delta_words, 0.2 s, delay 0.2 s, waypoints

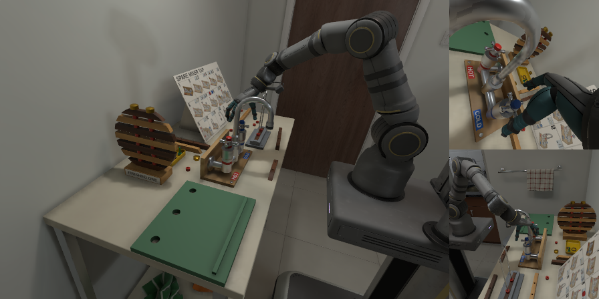R 85 329 829, 0 100 1, -97 0 -25, 81, tips 13 -10 103, 20 88 105, 6 89 105. Base. Camera 493, 3 49 87, 100 -6 0

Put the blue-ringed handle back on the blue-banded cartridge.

R right 50 up 65 away 30 ccw 1t500500500i500502500m500500500 B500500500
